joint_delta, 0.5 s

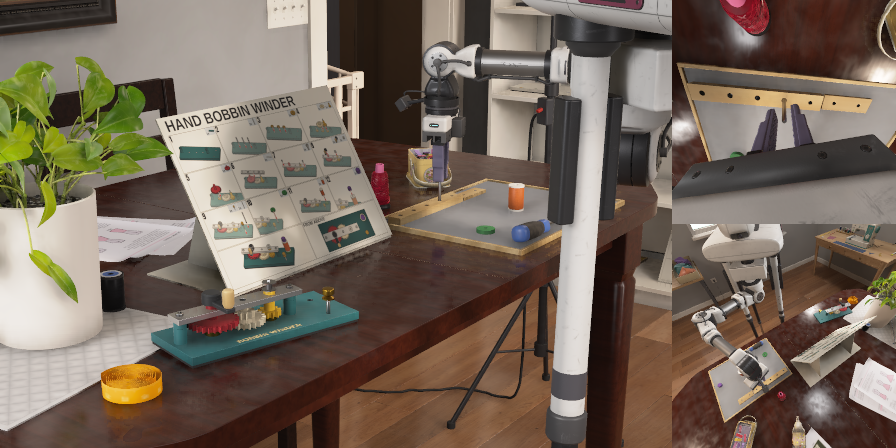R joints 44 100 -89 93 -80 90 0, 782 32 74, 1 0 -100, 76 -65 0, 20. Torso joints 660. Base. Camera -1139 999 583, 90 -35 -27, -37 -93 -1

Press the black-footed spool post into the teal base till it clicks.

R500482480507480480504500 B500500500
